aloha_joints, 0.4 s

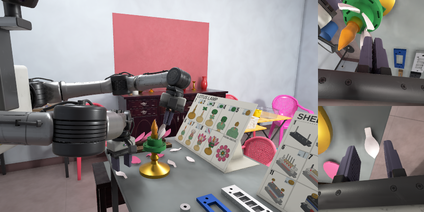R joints 88 0 -101 93 87 -80 -41, 426 114 827, 0 -1 -100, -72 -70 1, 41. L joints 94 29 -86 70 110 -101 -45, 598 165 982, -27 -18 -95, 96 -2 -27, 3. Torso joints 223. Base. Camera 580 -598 1178, -2 98 -17, 100 2 0
[1.643, 0.505, -1.506, 1.230, 1.919, -1.758, -0.790, 0.04, 1.534, 0.007, -1.760, 1.628, 1.526, -1.390, -0.714, 0.44, 0.223, 0.000, 0.000, 0.000]

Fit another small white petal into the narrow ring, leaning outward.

[1.631, 0.509, -1.507, 1.232, 1.914, -1.752, -0.795, 0.00, 1.496, -0.002, -1.786, 1.606, 1.490, -1.365, -0.734, 0.44, 0.223, 0.000, 0.000, 0.000]
